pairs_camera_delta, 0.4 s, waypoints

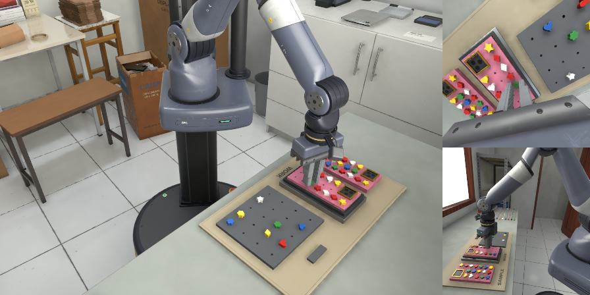R 217 75 899, 1 81 59, -89 27 -37, 14. Base. Camera 1470, -1 -81 -59

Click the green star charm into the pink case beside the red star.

position x=-1 y=+6 z=+5 rotation rx=+0.0 ry=+0.0 rz=-0.1 grip=-14 | base forward=+0 left=+0 turn_left=+0.0
